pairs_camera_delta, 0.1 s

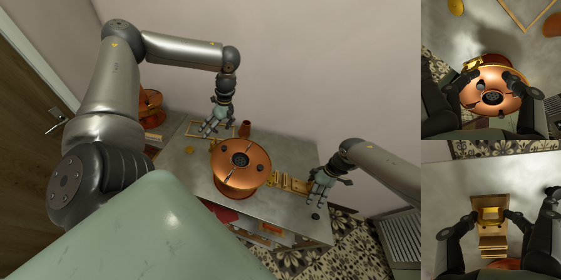R 500 228 696, 0 65 76, -34 71 -61, 43, tips 0 -31 144, 23 93 137, 0 29 146, -23 94 137. L 55 -54 673, 0 66 75, 90 -33 29, 40, tips 0 30 145, 23 -102 129, 0 -28 147, -23 -103 129. Base. Head 43 49. Camera 727, 0 -66 -75

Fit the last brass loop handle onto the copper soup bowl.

R: position x=+0 y=+0 z=+0 grip=-15 thumb thumb_x=+0 thumb_y=+25 thumb_z=-8 index index_x=+0 index_y=-3 index_z=+2 middle middle_x=+0 middle_y=-37 middle_z=-14 ring ring_x=+0 ring_y=-4 ring_z=+3 | L: position x=+0 y=+0 z=+0 grip=+1 thumb thumb_x=+0 thumb_y=+1 thumb_z=+0 middle middle_x=+0 middle_y=-1 middle_z=+0 ring ring_x=+0 ring_y=+0 ring_z=+0 | base forward=+0 left=+0 turn_left=+0.0
